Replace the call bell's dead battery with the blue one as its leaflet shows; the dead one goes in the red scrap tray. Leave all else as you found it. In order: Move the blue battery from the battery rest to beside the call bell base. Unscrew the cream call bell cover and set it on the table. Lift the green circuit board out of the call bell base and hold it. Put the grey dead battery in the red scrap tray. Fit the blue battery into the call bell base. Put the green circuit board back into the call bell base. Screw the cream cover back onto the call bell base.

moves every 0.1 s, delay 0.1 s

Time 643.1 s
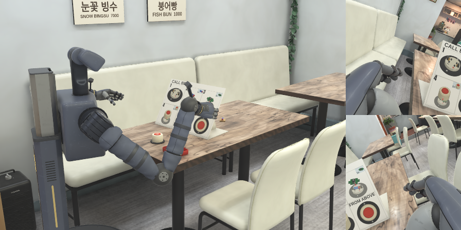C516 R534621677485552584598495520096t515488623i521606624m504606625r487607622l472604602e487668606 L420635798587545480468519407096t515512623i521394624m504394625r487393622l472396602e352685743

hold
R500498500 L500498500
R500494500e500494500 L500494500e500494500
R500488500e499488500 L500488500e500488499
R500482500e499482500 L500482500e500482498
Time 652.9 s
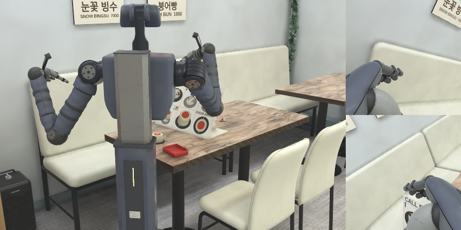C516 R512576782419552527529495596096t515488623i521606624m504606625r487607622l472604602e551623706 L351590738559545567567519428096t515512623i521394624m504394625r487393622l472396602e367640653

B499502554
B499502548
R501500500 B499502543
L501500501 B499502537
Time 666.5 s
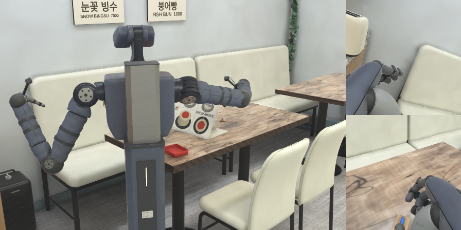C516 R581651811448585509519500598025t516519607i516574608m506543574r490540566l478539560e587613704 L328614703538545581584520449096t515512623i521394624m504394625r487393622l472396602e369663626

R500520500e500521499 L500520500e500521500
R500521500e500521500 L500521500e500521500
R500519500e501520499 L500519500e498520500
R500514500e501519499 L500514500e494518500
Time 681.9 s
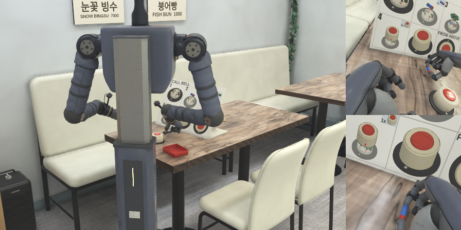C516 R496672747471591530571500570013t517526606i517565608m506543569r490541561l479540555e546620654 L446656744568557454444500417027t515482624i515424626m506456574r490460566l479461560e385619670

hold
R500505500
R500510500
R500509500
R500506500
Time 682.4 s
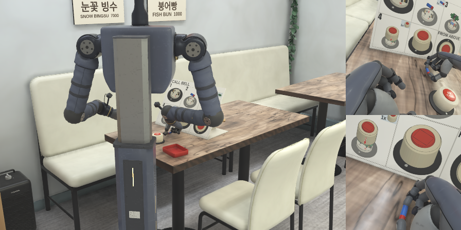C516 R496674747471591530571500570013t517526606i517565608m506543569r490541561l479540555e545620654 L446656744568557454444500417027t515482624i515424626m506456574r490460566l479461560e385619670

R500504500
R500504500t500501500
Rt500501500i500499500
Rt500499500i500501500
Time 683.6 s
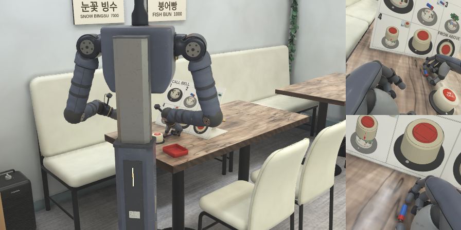C516 R496676747470591530571500570024t516520607i516573608m506543573r490540564l479540557e545620654 L446656744568557454444500417027t515482624i515424626m506456574r490460566l479461560e385619670

R500493500
R500486500l500499501e505498502
R500478500e507498503
R499472499t499497500i499504500e505498502
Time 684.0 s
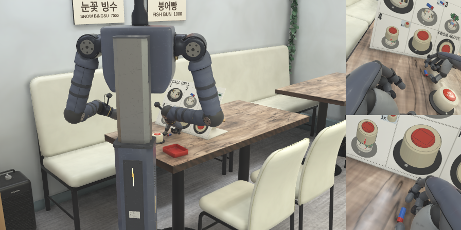C516 R496672747471591530571500570024t517520607i516573608m506543574r490540565l478540559e546620654 L446656744568557454444500417027t515482624i515424626m506456574r490460566l479461560e385619670

R496465495498499498500t498490508i498512511l501500501e502499503
R491464489496498495500t499486515i499518518e497501505
R485475481493497492500t498483516e489503506
R480489476490496489500t502488510e482504506
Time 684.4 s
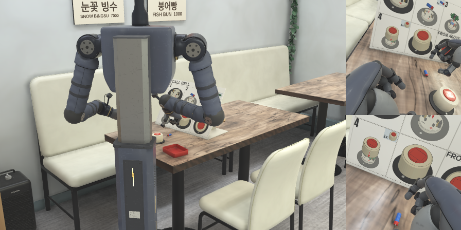C516 R494658744474593526570499571043t516509618i514590623m506543574r490540566l479539560e547620656 L447656744568557454444500417027t515482624i515424626m506456574r490460566l479461560e385619670

R477496473489495488500t500494504i500502501e478504507
R477498473490495488500t501498501e477504507
R479499475490495488500
R481499477491496490500t499499500i500501500
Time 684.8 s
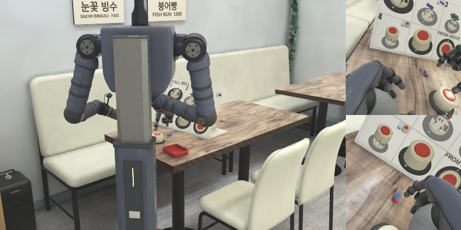C516 R485657732490599510565499576054t516500625i515594625m506543574r490540566l479539560e538622658 L446656744568557454444500417027t515482624i515424626m506456574r490460566l479461560e385619670

R486499482493497492500
R491500487495498495500
R495500494497499497500
hold
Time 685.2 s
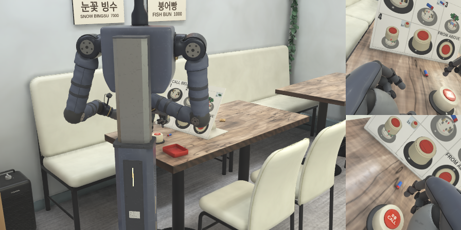C516 R480656725500600501562500579055t515499624i515594625m506543574r490540566l479539560e531623660 L446656744568557454444500417027t515482624i515424626m506456574r490460566l479461560e385619670

hold
hold
Rm500500501
Rt500497500i502504500m499501512
Rt500493500i505508500m498514535
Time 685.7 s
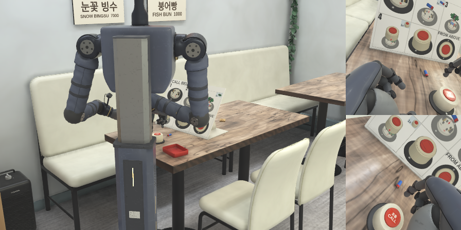C516 R480656725500600500562500579055t515499624i515594625m506543574r490540566l479539560e530623660 L446656744568557454444500417027t515482624i515424626m506456574r490460566l479461560e385619670

Rt500490499i506509499m499537547
Rt500492498i507507499m501558538
Rm502545518
Rm502528503
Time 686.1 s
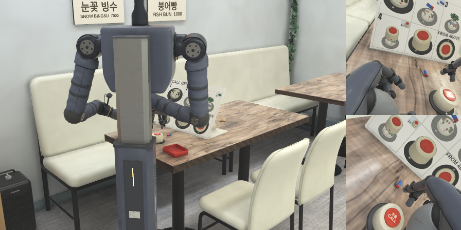C516 R480656725500600500562500579092t515488623i522603625m505587625r490540566l479539560e530623660 L446656744568557454444500417027t515482624i515424626m506456574r490460566l479461560e385619670

Rm500512499
hold
hold
Rm500501500
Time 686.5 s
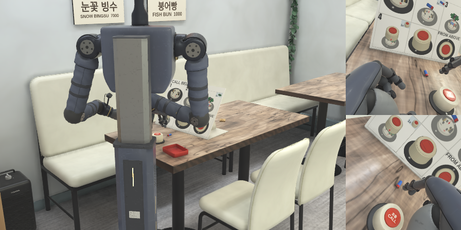C516 R480656725500600500562500579096t515488623i524606624m506606625r490540566l479539560e530623660 L446656744568557454444500417027t515482624i515424626m506456574r490460566l479461560e385619670

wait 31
R500508500t500510502i500496501m500496500
R501516500t500516502i500488501m500488500
R501521500t500510501i500488501m500488500
R500520500t500505500i500489500m500488500
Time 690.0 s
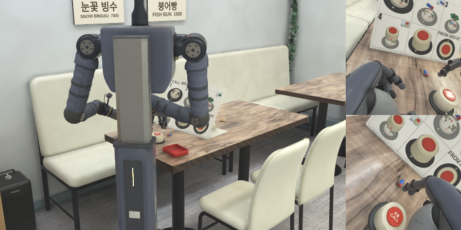C516 R480660725500600500562500579090t515496624i524600626m506602625r490540566l479539560e530623659 L446656744568557454444500417027t515482624i515424626m506456574r490460566l479461560e385619670

R500518500t500504500i500497500m500495500e503500499
R500514499t500502500i500501500m501500500
R501508500t500509500i500498500m500497500l500500499
Rt500501500i500498500m500498500l500499500
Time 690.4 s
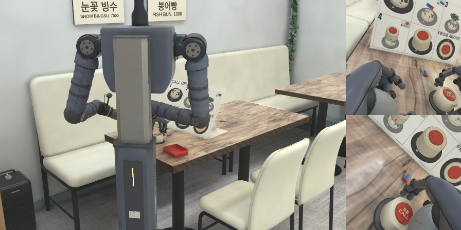C516 R480667725500600500562500579074t515503624i524592626m506592625r490540566l479539560e531623658 L446656744568557454444500417027t515482624i515424626m506456574r490460566l479461560e385619670

R500500500t500507500i500497500m500496500l500500499
Rt500503500i500498500m500497500l500500501
Rt500511500i500490500m500489500
Rt500511500i500489500m500488500
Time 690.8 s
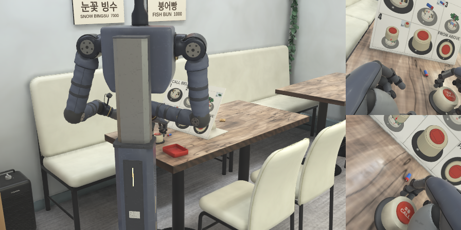C516 R480668725500600500562500579065t515509624i524589626m506588625r490540566l479539559e531623658 L446656744568557454444500417027t515482624i515424626m506456574r490460566l479461560e385619670

Rt500509500i500490500m500488500
Rt500503500i500500499m500498500l500500499
Rt501514498i499496499m500494498r500500498l500500498
Rt502526495i499491499m500489497r500500497l500500497
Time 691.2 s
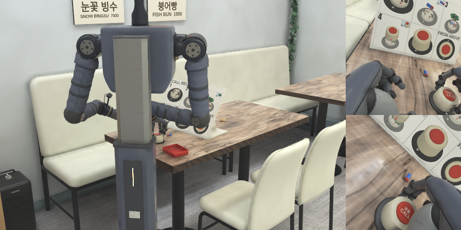C516 R480668725500600500562500579055t515512625i524582625m506581626r490540566l479539560e531623658 L446656744568557454444500417027t515482624i515424626m506456574r490460566l479461560e385619670

Rt502529494i499488499m500486496l501500497
Rt502530493i499485498m500483496r500500497
Rr500500497l501501498
Rl500500498
Rt502530493r500500497l500500498
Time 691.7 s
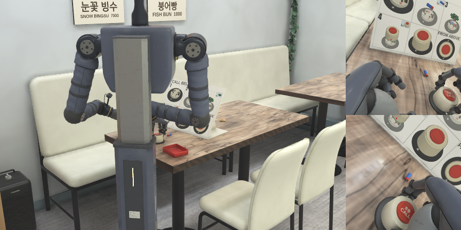C516 R480668724500600500562500579052t515514624i524580625m506581625r491540561l479540555e531623658 L446656744568557454444500417027t515482624i515424626m506456574r490460566l479461560e385619670

Rl500500498
R500500500500496500500r499501497l500501498
R500500501500477500500
R500500501500457500500l500501498e551489510
R500500501500447501500
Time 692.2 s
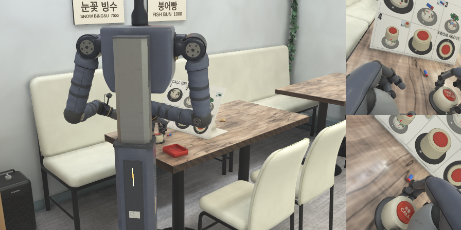C516 R480668724501600500551500586052t517514624i524580625m506580625r490541558l479541553e535622658 L446656744568557454444500417027t515482624i515424626m506456574r490460566l479461560e385619670

R500500501500444501500t499530493r500501499e561474522
R499500500500444501500
R499500500500444501500e549463536
R499500500500444501500i499487499m500485496r500501499l500501499
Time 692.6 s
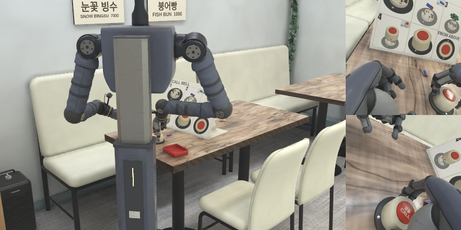C516 R480668725501600500474500597052t515513624i524580625m506580625r490541557l478541552e560612667 L447656744568557454444500417027t515482624i515424626m506456574r490460566l479461560e385619670

R500500500499446501500
R500499500499452501500
R500499500499459501500e505454554
R499500500500463501500
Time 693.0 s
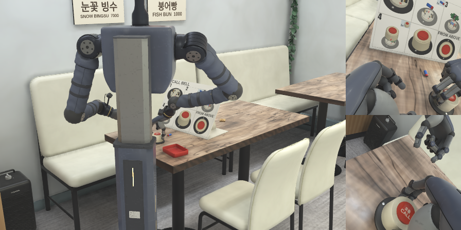C516 R480668724501600500414500551052t514513624i524579625m506580625r490542556l478542551e572594687 L447656744568557454444499417027t515482624i515424626m506456574r490460566l479461560e385619670

R500500500500467500500t504531493i498488498r500501500
R500500500499471500500
R500500501499473500500
R500500501500472500500e487498510
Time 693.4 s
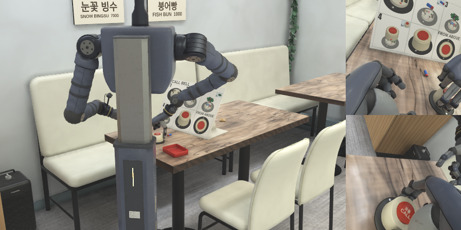C516 R480668725500600500400500504052t515513624i524580625m506580625r490543556l478542551e568577707 L446656744568557454444499417027t515482624i515424626m506456574r490460566l479461560e385620670

R500500500500464500500e488520496
R500500500500456500500
R500500500499450500500
R499500500499447500500
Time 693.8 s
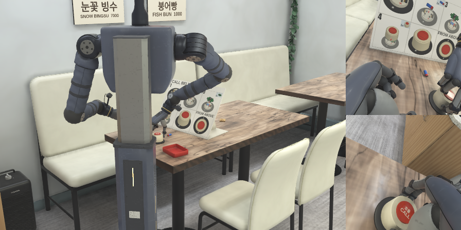C516 R480668725500600501411500453052t516514624i524580625m506580625r490543556l478542551e561580710 L447656744568557454444500417027t515482624i515424626m506456574r490460566l479461560e385619670

R500500500500445500500t500530493i498486498
R500500499501445500500e452496519
R500500500501445499500
R500500500500445499500
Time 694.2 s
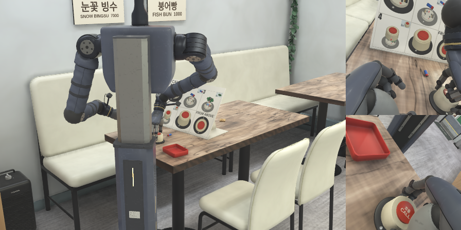C516 R480668725499600500472500404052t516514624i524580625m506580625r490543556l478542551e543581718 L446656744568557454444499417027t515482624i515424626m506456574r490460566l479461560e385619670

R500500500500445499500
R500500500500445499500e468504501
R500500499501445499500e479515494
R500500499501445500500t501527495i499488499m500486497e489521489
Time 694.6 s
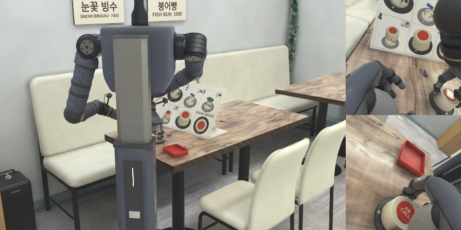C516 R480668725500600499550500413052t515514624i524580625m506581625r490543556l478542551e526580721 L446656744568557454444500417027t515482624i515424626m506456574r490460566l479461560e385619670

R500500500501461500500t500513499i500495500m500494499e495516490
R500500500501483499500t500499500i500501500m500501500
Rt500498500i500502500m500502500
Rt500498500i500503500m500503500
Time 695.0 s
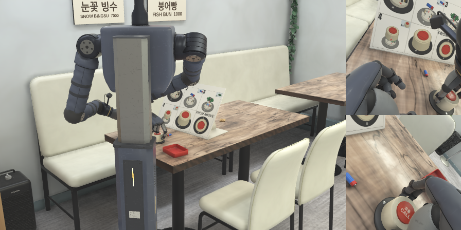C516 R480667725500600500588500453054t515513624i524581625m506581625r490543556l478542551e524586718 L446656744568557454444500417027t515482624i515424626m506456574r490460566l479461560e385619670

Rt500497500i500504500m500504500
Rt500495500i500505500m500505500r500499502l500499501
Rt500497500i500502500m500503500r500498506l501498505
Rm501500500r500499504l500498504
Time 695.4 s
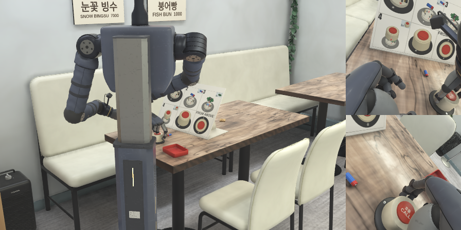C516 R480668725500600500588500453062t515509624i524585625m506586625r490543556l478542551e523586718 L446656744568557454444500417027t515482624i515424626m506456574r490460566l479461560e385619670

R500500500500515501500i500499500r500497504l501498504e506509494
R500500500500536501500t500501500r500498504l500499504
R501500500500549500500m500499500l501499504
R501500500500552500500l500500503
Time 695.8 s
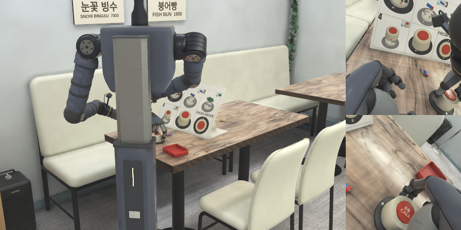C516 R480668725500600500574500433063t515508624i524586625m507586625r490540562l479539556e526589715 L446656744568557454444500417027t515482624i515424626m506456574r490460566l479461560e385619670

R501500500500552500500r500500502
R500500500500552500500r500501501
R500500500500551501500r500501501e535511483
R500500499500551501500r500501501
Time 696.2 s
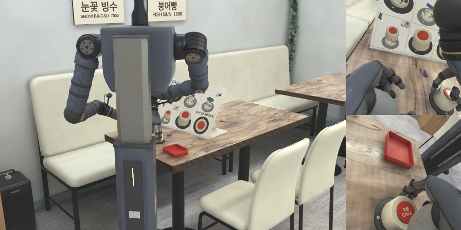C516 R480668725501600500505500400063t515508624i524586625m507585625r490539565l478539559e536594710 L446656744568557454444500417027t515482624i515424626m506456574r490460566l479461560e385619670

R500500499500552501500
R500500500500552500500
R500500500501552500500
R500500500501552500500
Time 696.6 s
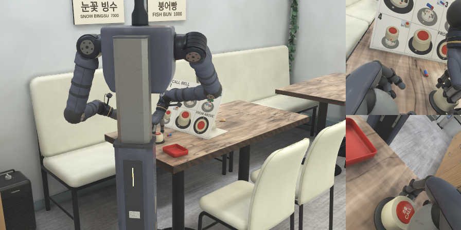C516 R480668725501600499434500425063t515508624i524586625m506585625r490540566l478539559e552599699 L446656744568557454444500417027t515482624i515424626m506456574r490460566l479461560e385619670

R500500499501551501500
R500499499501551501500
R499499499501552501500e515514454
R498499499501552500500
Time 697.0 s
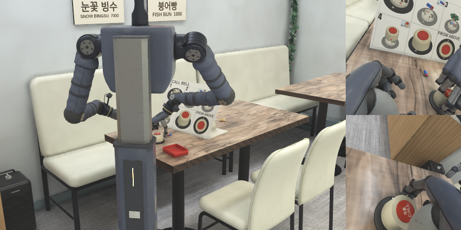C516 R480668725501600499400501492063t515508624i524586625m506585625r490540566l478539559e564604682 L446656744568557454444500417027t515482624i515424626m506456574r490460566l479461560e385619670

R498500499501551500500e489525445
R498499500502551500500
R498499499501552500500
R499499500501552499500
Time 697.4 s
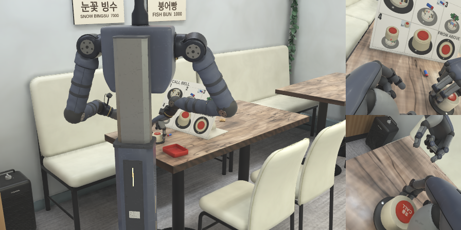C516 R480668725500600499423500563063t515508624i524586625m506585625r490540566l478539559e560613660 L446656744568557454444500417027t515482624i515424626m506456574r490460566l479461560e385619670

R499500500501552499500
R499500499501552498500e440514466
R499500499500553498500e453508490
R499498501501552498500e456505503
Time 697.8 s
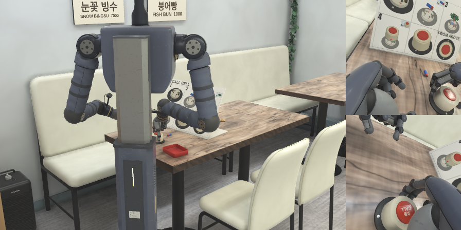C516 R480668724499600499489501599062t515508624i524586625m506585625r490540566l478539559e537622640 L446656744568557454444500417027t515482624i515424626m506456574r490460566l479461560e385619670

R499498501501537499500
R498498500501516499500
hold
Rt500501500i500498500m500498500
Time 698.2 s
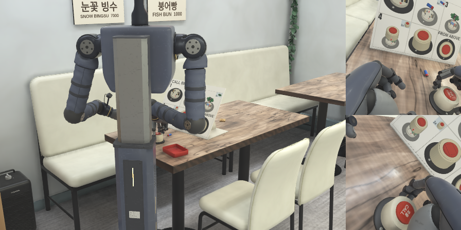C516 R480668725499600500541500591062t515508624i524586625m506585625r490540566l478539559e523623640 L446656744568557454444500417027t515482624i515424626m506456574r490460566l479461560e385619670

Rt500510500i500490500m500490500
Rt500505500i500498500m500498500
Rt501514499i499494500m500494499r500500498l501500498
Rt501524496i499491499m500491497r500500497
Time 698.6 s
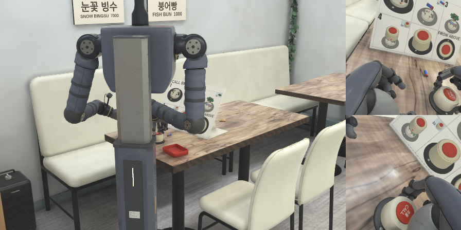C516 R480668725500600500541500591055t515511625i524581626m506581626r490540566l478539559e523623640 L446656744568557454444500417027t515482624i515424626m506456574r490460566l479461560e385619670

Rt502529494i499487498m499487496l501501497
R500500501500499500500r500500497
R500499501500484500500t502530494i499485498m499484497r500500497l501500498e523500506
R500499501500461500500l500500498
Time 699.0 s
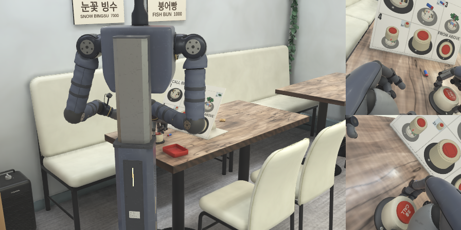C516 R480668724500600500540500591052t515513624i524580625m506581625r490540563l479540556e523623640 L446656744568557454444500417027t515482624i515424626m506456574r490460566l479461560e385619670

R500499501500447500500r500500497l500500498
R500499501500444501500e571483535
R500499500500444501500r500500497l500501498
R499499500500443501500
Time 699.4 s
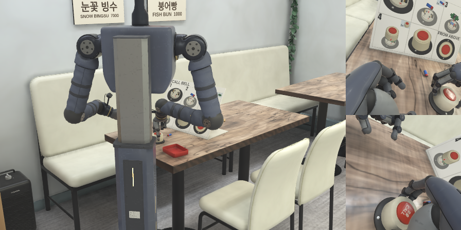C516 R480668725501600500474500597052t515513625i524579625m506580625r491540560l479540554e548620649 L447656744568557454444500417027t515482624i515424626m506456574r490460566l479461560e385620670

R499500500500445501500
R500500500499447501500t502531493r499501498l500501498
R501499500499449501500
R501499500499451501500
